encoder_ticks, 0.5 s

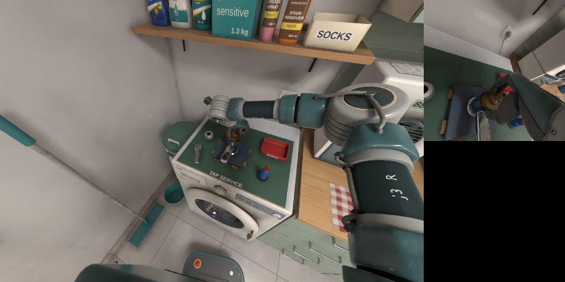R joints 100 12 -112 87 -112 88 -59, 598 5 136, 0 0 -100, 73 -68 0, 40, tips 15 19 124, 24 74 125, 6 74 125, -10 40 58, -21 41 53. Torso joints 747. Base. Head 12 48. Camera 131 15 606, 65 13 -75, 20 -98 0
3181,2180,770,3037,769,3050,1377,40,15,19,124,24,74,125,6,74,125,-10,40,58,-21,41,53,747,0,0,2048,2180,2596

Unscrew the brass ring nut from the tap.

3209,2368,735,3169,701,2604,765,24,16,45,117,23,62,123,6,63,122,-10,41,57,-21,42,51,747,0,0,2048,2179,2596
